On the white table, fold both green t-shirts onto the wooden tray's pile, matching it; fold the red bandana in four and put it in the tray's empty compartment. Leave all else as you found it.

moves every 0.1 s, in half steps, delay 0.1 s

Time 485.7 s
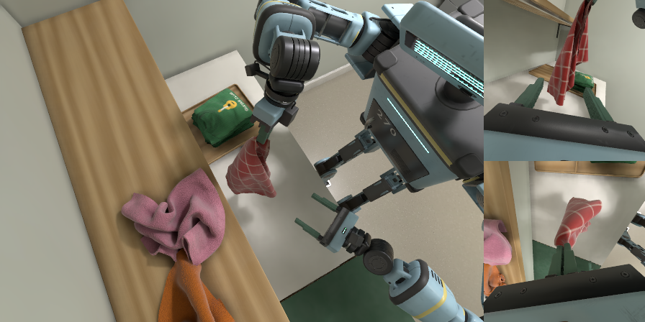C570 R516646317480594472557534575002e527627402 L548689283421513560560500580077e652676203

hold
hold
hold
hold
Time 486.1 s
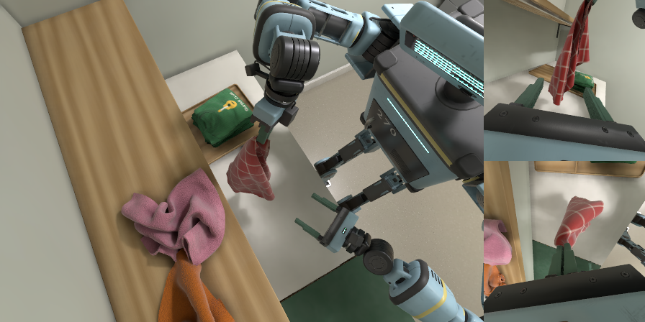C570 R516646317480594472557534575002e527627402 L548689283421513560560500580077e652676203

hold
R500500500501492503500 L500504500
R501500503505484504500 L502506501e505514504
R501498503508476506500 L502508501498498499500
R503498504510470507500 L504510502
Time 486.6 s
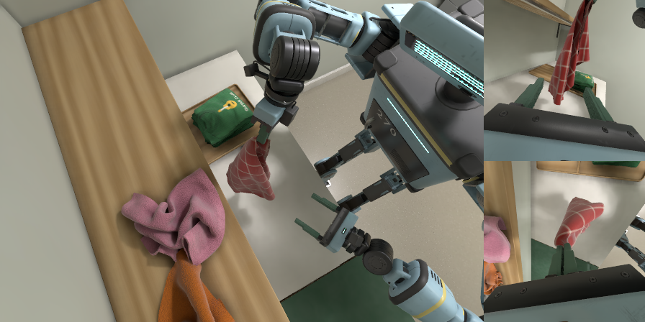C570 R516647317480594473552534579002e527627402 L548689283421513560560500580077e653677204

R503498504510468507500 L504512502500498500500
R501500503510468507500 L504512502500496500500
R501500503509468509500 L503512504e508528511
R503498504509468509500 L503512504500498500500
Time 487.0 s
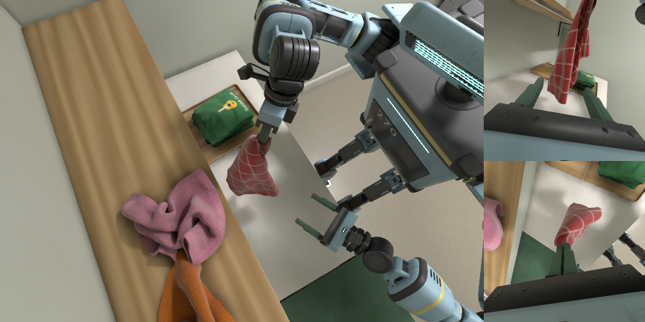C570 R517646318481595475531529591002e527627401 L549692284420514558559500581077e654681205

R503498504510468507500 L504512502500498500500
R501498503510468507500 L502512501500498500500
R501500503510468507500 L503512504500498500500
R501500503509468509500 L503512504500496500500e509528513
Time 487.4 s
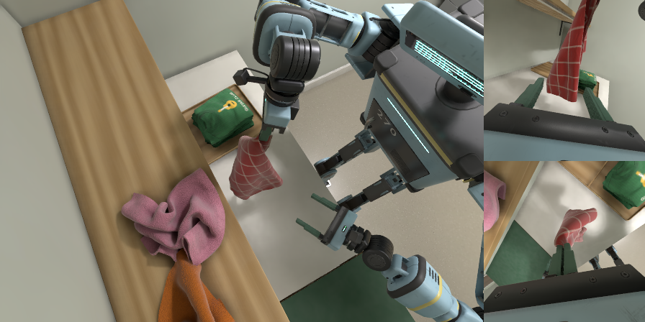C570 R517646318482596478506524597002e527626400 L550694284419514557557500582077e656685206

R501500503509468509500e505484503 L503512504e511530514
R501498503510468507500e509476509 L502512501500498500500
R500496504510468507500 L502512501500498500500
R501498503510468507500 L504512502500498500500
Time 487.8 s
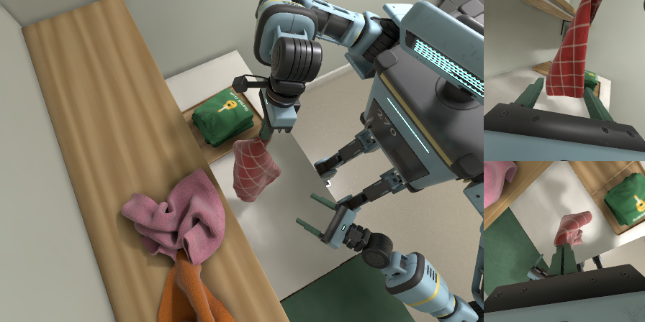C570 R517646319482596481482516597002e528624400 L550697285418514555556500583077e657690209

R501500503508468506500 L503512504500498500500e511526514
R501500503508468506500 L501512503500496500500e512528517
R500498504508466506500e505488503 L503514504e510524516
R501498503508466506500e508480506 L503512504500498500500e509520513
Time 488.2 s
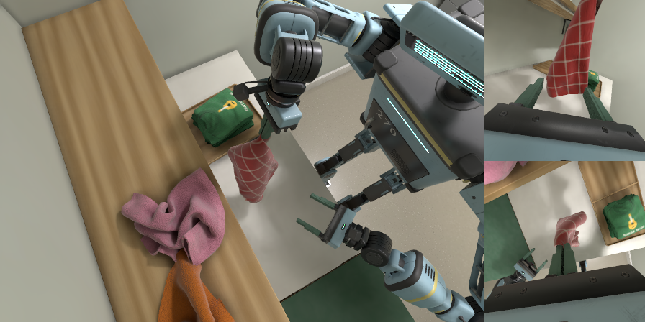C570 R517646320482597483458508591002e528623400 L551700286417515554554500584077e659695211

R501498503508468506500 L502512501500498500500
R503498504508468506500 L502512501500498500500
R501498503508468506500 L503512504500496500500
R501500503506466505500 L503512504e511526519
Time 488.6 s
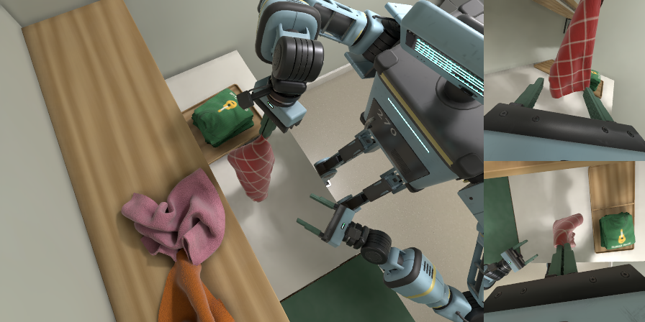C570 R518645320482597485437500578002e529621400 L551702286416515553553500585077e661698214

R501498503506466505500 L503512504500498500500
R501498503507466503500 L501512503500498500500
R501498503507466503500 L501512503
R501500503507468503500e505488504 L503514504500498500500e513524519
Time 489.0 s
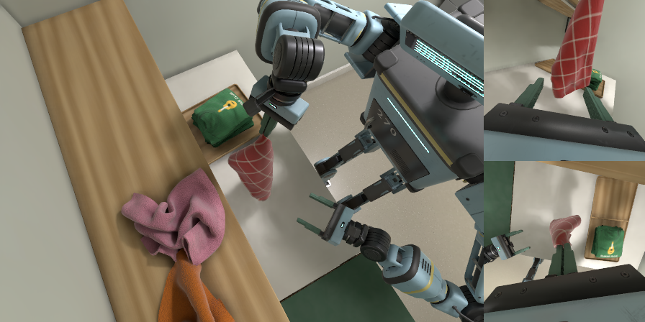C570 R518645321482597485420494559002e529621400 L552705287415514551551500586077e663703217

R501500503507468503500e510476507 L503512504500496500500
R503498504507466503500 L503512504
R503498504507466503500 L503512504500498500500
R500498504507466503500 L501514503500498500500e510520520
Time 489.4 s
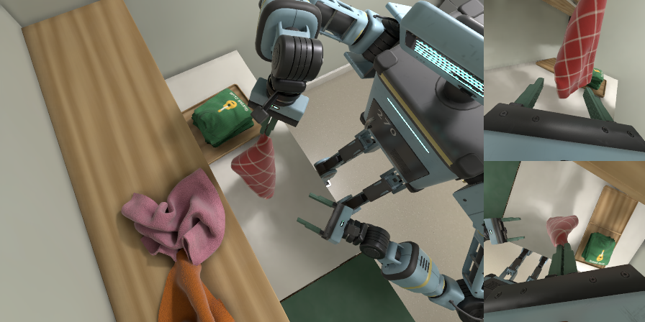C570 R518645321483598486408490537002e530619401 L552707288414515549550500587077e665707221

R501498503505466503500 L501514503500498500500
R501498503505466503500 L503512504500496500500
R501500503507468503500e504492502 L503512504
R501500503507468503500e508482506 L503514504500498500500e510518520
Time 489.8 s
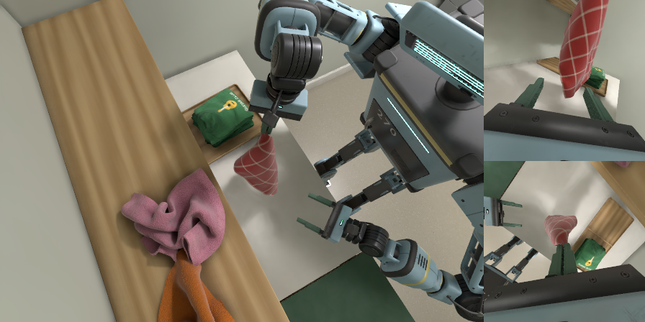C570 R518644322485598487402487512002e529620401 L553710288413515548548500588077e667711224

R501498503507466503500 L501512503500498500500e511520523
R501498503505466503500 L503512504e511518523
R503498504505466503500 L503514504500498500500e510516520
R500500504507468503500 L501514503500496500500e510516520
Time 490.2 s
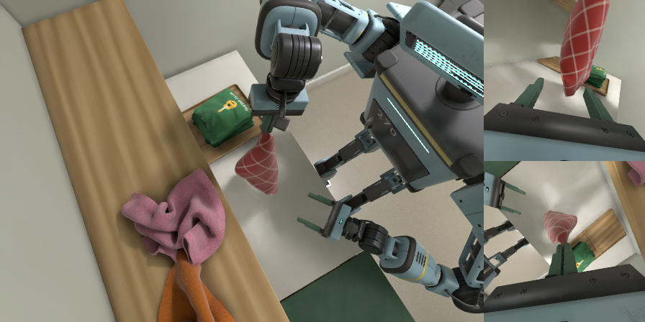C570 R519644323486598489402484487002e530617401 L553713289413514547547500588077e670715229

R501500503505474503500 L500510504e507512519
R502498501504482502500 L501504503e507508514
hold
L500502500
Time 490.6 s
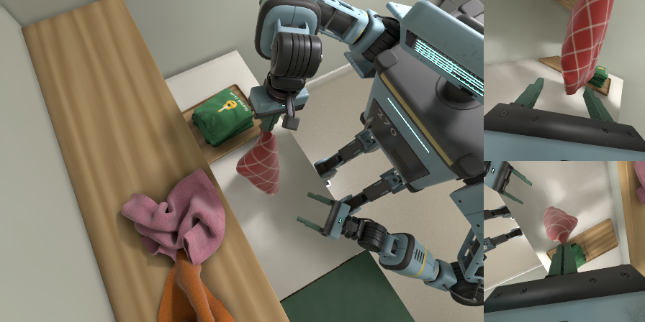C570 R519644323486599490407484468002e530618401 L554715290412514545546500589077e671717232

hold
hold
hold
hold
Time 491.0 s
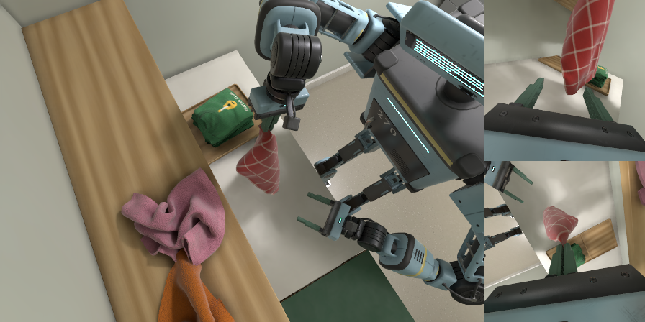C570 R519644323486599490407484467002e530618401 L554715290412514545546500589077e671717233

hold
hold
hold
hold
R499494497499492502500 L503500499501500503491
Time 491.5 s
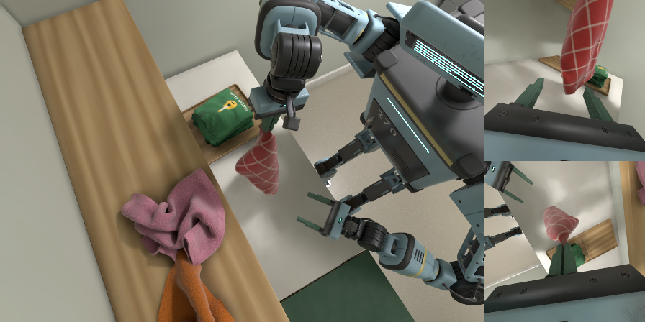C570 R519644323486599490407484467002e530618401 L554715290412514545546500589077e671717233

R500488491498484504500 L506502496503502504500
R501482487499480506500 L511502496504504506491e511490490
R501478485498476508500 L511500496503504508500e511490490
R501476483497474507500 L511502496503504508491e509486485
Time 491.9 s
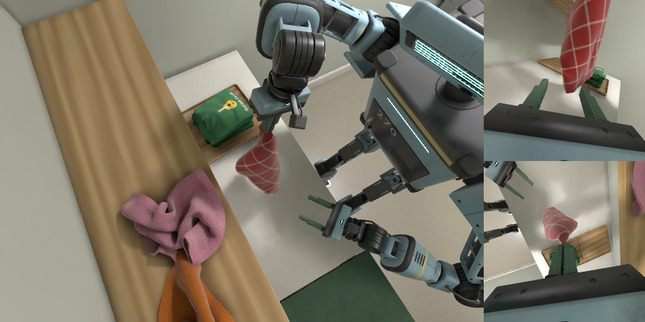C570 R519641321485598488412481456002e530617400 L555715289412510547547500588061e673716231

R501476483497472507500 L511502496504504506500
R501476483498474508500 L510500498506504507500
R501476485498474508500 L510500498505506509500
R501478485499474506500 L510500498503506508500
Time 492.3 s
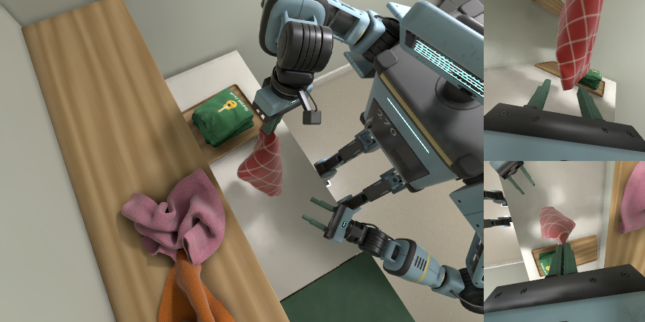C570 R519636318482597483424475440002e531616397 L557715289414504550550500587052e674713228

R501478483497474505500 L507498499504504506500
R501478483497474507500 L506498501506504507497
R502476486496472509500 L506498501505504509500
R501476485498472508500 L506498501505504509500
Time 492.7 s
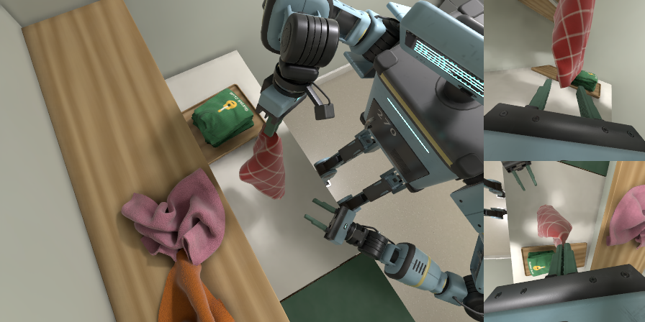C570 R519631314481596478438471427002e532615395 L559715288415498553553500585049e673708223

R501478483498474508500 L505498503506506507500
R501480483497474507500 L505498503506506507500
R501478483497474507500 L504498502506504507500
R501478483497474507500 L505498504505504509500
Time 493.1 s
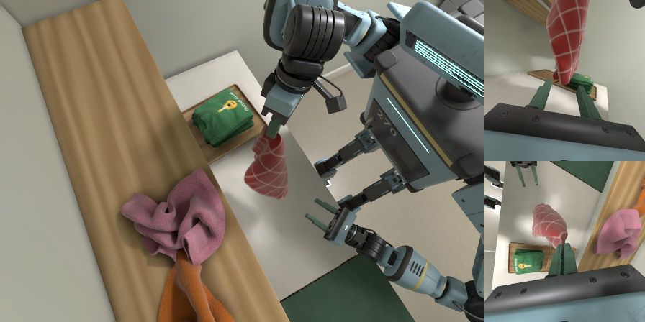C570 R519626311481594472456466417002e532614393 L560715289417491556556500583049e671705220

R501478483496474509500 L505496504505506509500
R501478483496474509500 L503496504506506507500
R501480483497474507500 L501496503506504507500
R501480485497474507500 L503496504506504507500
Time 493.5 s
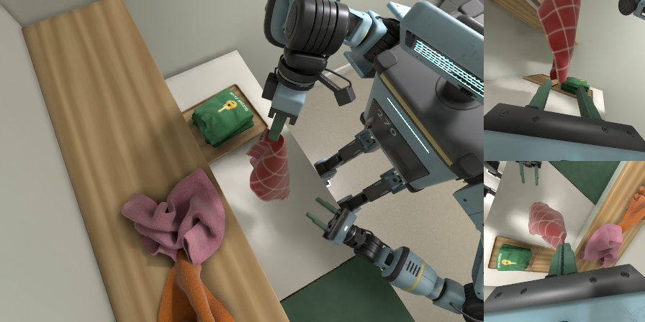C570 R520622307482592466475462411002e533613391 L561714290420484558559500581049e668704218

R502480486497474507500 L503496504506506507500
R501478483497474507500 L502496505506506507500
R501480483497476507500 L500496504506504507500
R501484487497480507500 L501496503504502506500
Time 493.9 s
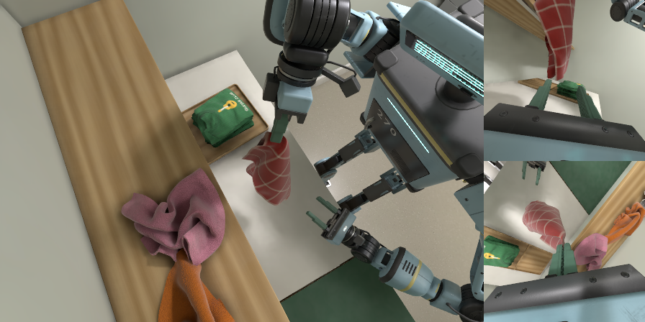C570 R520617304484591461494460409002e533612388 L561713290424477560562500578049e666704218

R502488492497486505500 L501496503502502505500
hold
R501498498500498500500
hold
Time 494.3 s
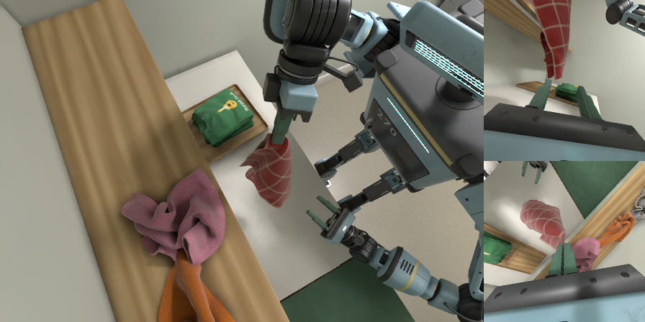C570 R520615302485590458503458409002e534612387 L561713291425474561563500578049e665704218

R500500500
hold
hold
hold
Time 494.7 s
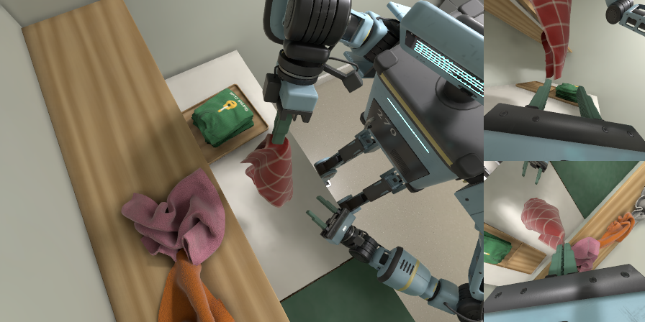C570 R520615302485590459503458409002e534612387 L561713291425474561563500578049e665704218

hold
hold
hold
hold
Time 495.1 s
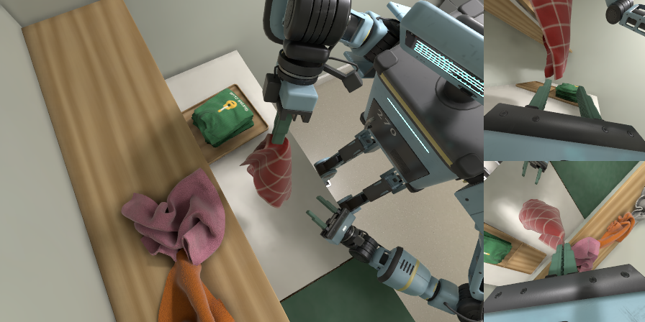C570 R520615302485590459503458409002e534612387 L561713291425474561563500578049e665704218

hold
hold
hold
hold
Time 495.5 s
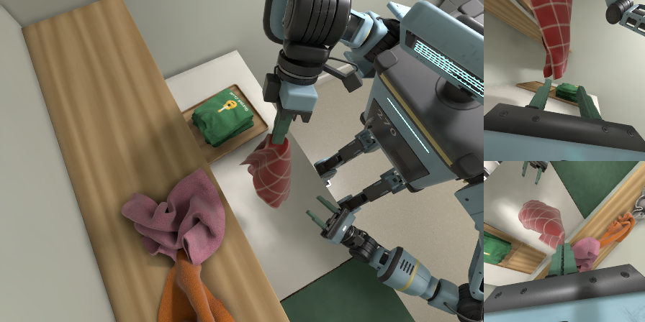C570 R520615302485590459503458409002e534612387 L561713291425474561563500578049e665704218

hold
hold
hold
hold
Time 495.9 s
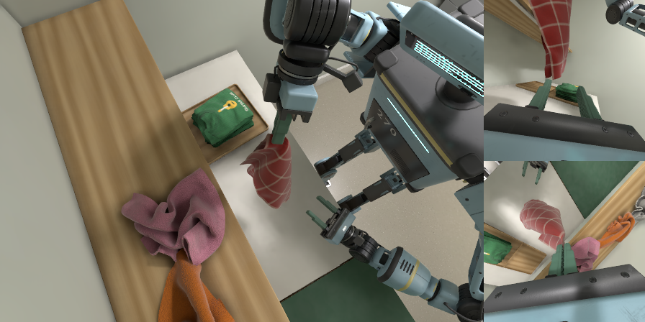C570 R520615302485590459503458409002e534612387 L561713291425474561563500578049e665704218

hold
hold
hold
hold
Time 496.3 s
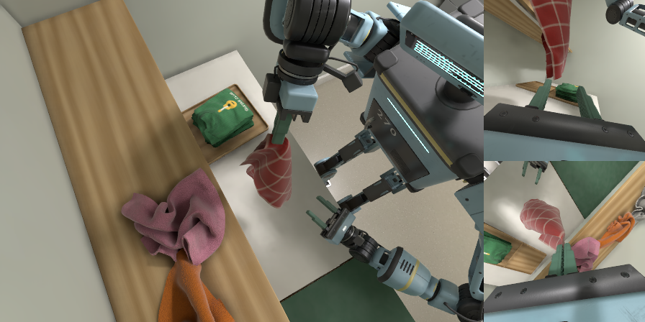C570 R520615302485590459503458409002e534612387 L561713291425474561563500578049e665704218

hold
hold
hold
hold
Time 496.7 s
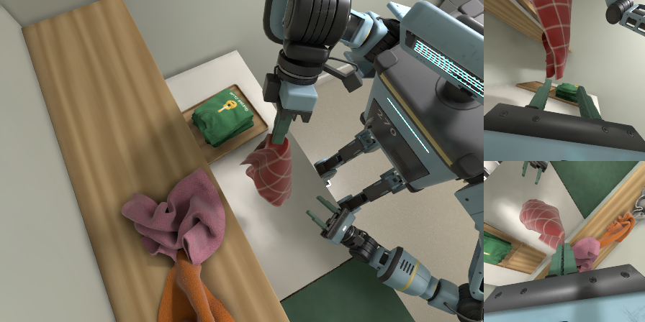C570 R520615302485590459503458409002e534612387 L561713291425474561563500578049e665704218

hold
hold
hold
hold
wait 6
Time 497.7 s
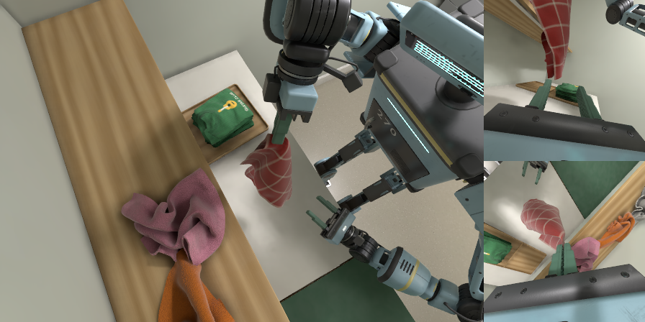C570 R520615302485590459503458409002e534612387 L561713291425474561563500578049e665704218

hold
hold
hold
hold
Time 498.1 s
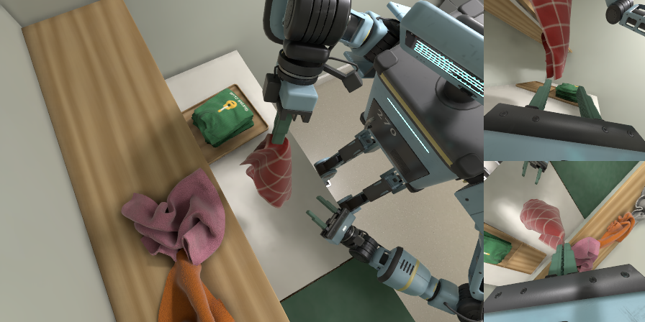C570 R520615302485590459503458409002e534612387 L561713291425474561563500578049e665704218

hold
hold
hold
R498504504502508501500 L500498500500500500512
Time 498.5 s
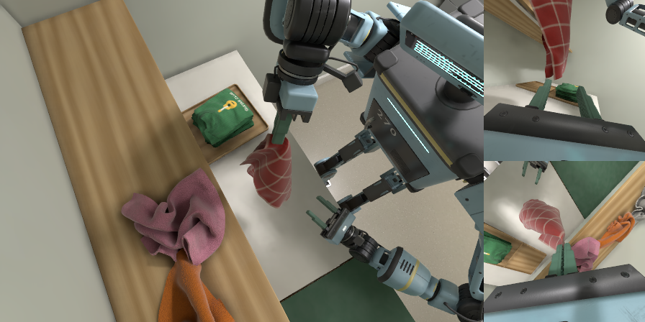C570 R520615302485590459503458409002e534612387 L561713291425474561563500578049e665704218

R499510506502518501500 L501496498501502498500e495490491
R498516508502526501500 L503494495e493484488
R497518512502530501500 L501494494e495484487
R499518513502534501500e504490515 L501494494498502499500
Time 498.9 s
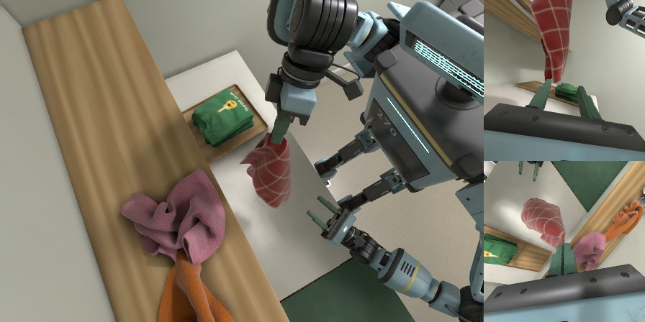C570 R520618303479590462490460409002e534611388 L562712290425475561564500577049e664702216

R499520513502534501500 L503494495
R500518513501534503500 L503494495498502499500
R499520513502534501500 L503494495
R499518513502534501500 L501492494499502497500
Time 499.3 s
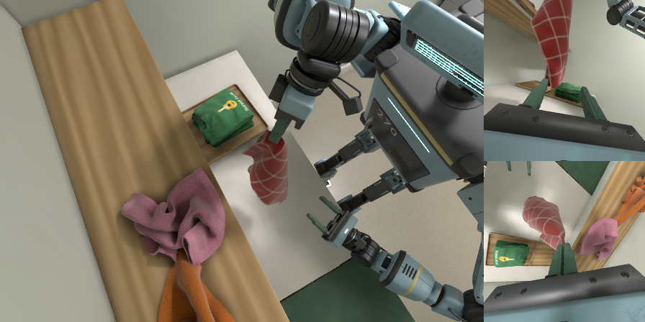C570 R520622306468590470468460414002e534610390 L562711289426476563564500576061e664699215

R501518512502534501500 L501494494
R500516513504534502500 L500492496
R501516512502534501500 L500492496498502499500
R503518512502534501500e511484501 L501492494
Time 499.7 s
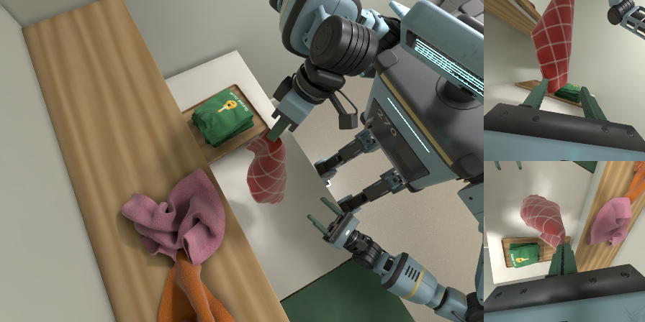C570 R520625309461590480448461424002e535609390 L562709288426477563565500576061e664697213

R503518512502534501500e517474501 L501494494498502499500
R503516512503534499500e514480498 L502492496
R503516512503534499500 L500492496501502498500
R501518512502532501500 L501494494499502497500
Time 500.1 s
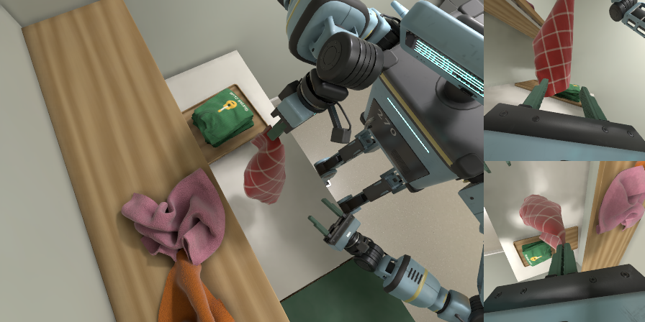C570 R520629312457590492430461440002e538605390 L562707287427478564566500575061e664695212

R504518511502532501500 L501494494498502499500
R506518511500534500500e511486490 L500492496498504499500
R507516512500536500500e519476493 L498490495
R507516512501536498500e515482492 L499490493499502497500
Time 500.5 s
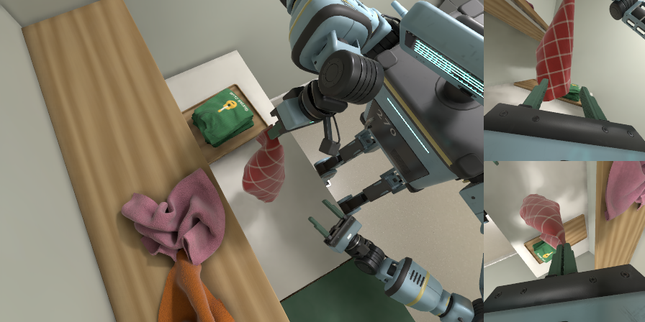C570 R521633314456590503418461459002e539603387 L562706285428480566568500574061e664693210

R508518511501534498500 L501492494499502497500
R508520511501534498500 L499494493498504499500
R507520512500534500500 L499492493498504499500
R510520511500534500500e511490492 L496490494
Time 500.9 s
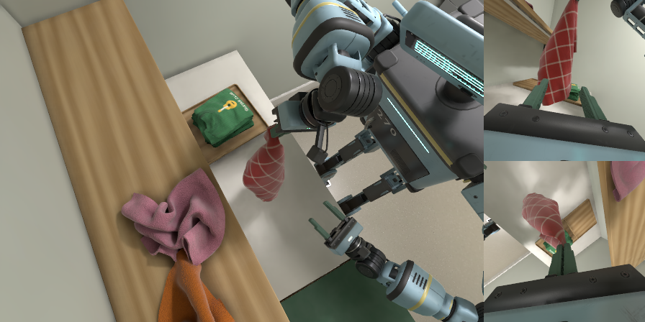C570 R523637317459590515409462481002e541601385 L562704284429481568569500572061e663690209

R510518511501532498500e518480491 L498490495499502497500
R510514511501532498500e513486491 L498490495499504497500
R510516511501534498500e505496489 L498492495498504499500
R508518511501534498500 L496494494498502499500
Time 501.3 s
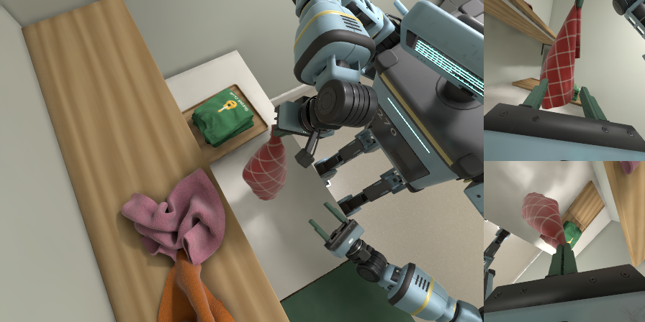C570 R525641319464590524407462504002e544598383 L562702283430483570571499571061e663687207

R507514508500534500500 L496492494496502498500
R507512508500534500500 L498492495496504498500
R508512506501534498500 L497490496
R506510505501534498500 L497492496499502497500e491482491
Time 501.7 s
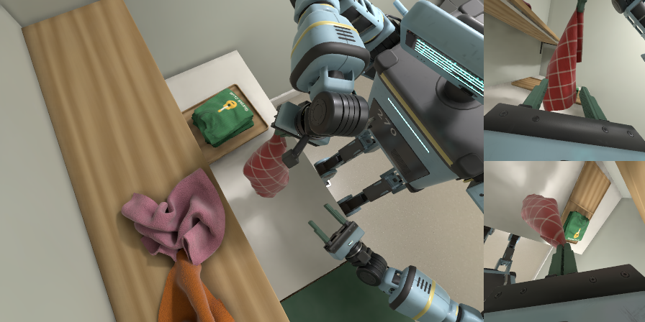C570 R527644321472590533411463527002e544599381 L561700281432485571572500569061e662684206

R505508504501534498500 L497492496499504497500
R505506504503534499500e511492485 L497492496498504499500
R503504504503534499500e520482485 L496492498498504499500
R502504501501534498500 L496492498
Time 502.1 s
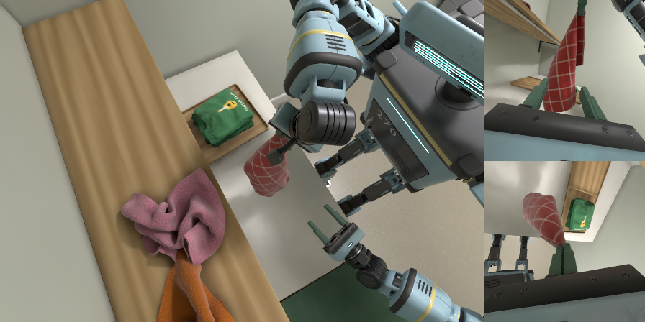C570 R528646322482590540421463548002e545599378 L560699281433486573574500568061e660680204

R502504501501534498500 L496492498499502497500
R500504500503534499500 L496492500496502498500e490480493
R500504500503534499500 L496492498496504498500
R501504498501534498500 L496492498
